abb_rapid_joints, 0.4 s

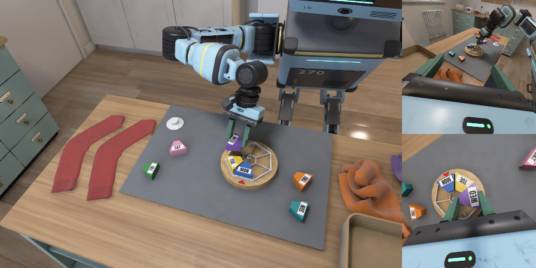R joints 151 57 -102 123 -98 88 86, 514 -283 912, 39 -15 -91, -36 -93 0, 41. L joints 72 55 6 137 -74 66 -7, 408 189 1072, 40 -88 -24, -91 -39 -12, 110. Torso joints 274. Base. Camera 1101 -201 1600, -64 -21 -74, -21 97 -9
T_ROB_R: MoveAbsJ [150.5,57.3,-102.4,122.9,-98.2,88.2,85.6], vmax, fine, tool0;
T_ROB_R: g_MoveTo 41.1;
T_ROB_L: MoveAbsJ [71.6,55.4,6.0,137.3,-73.6,65.6,-7.4], vmax, fine, tool0;
T_ROB_L: g_MoveTo 110.0;
Set_torso [274.2];
Set_base [0.0,0.0,0.0];

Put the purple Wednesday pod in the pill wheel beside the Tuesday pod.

T_ROB_R: MoveAbsJ [146.9,57.4,-103.8,124.1,-102.4,86.1,88.1], vmax, fine, tool0;
T_ROB_R: g_MoveTo 36.2;
Set_base [-0.1,-0.1,0.0];
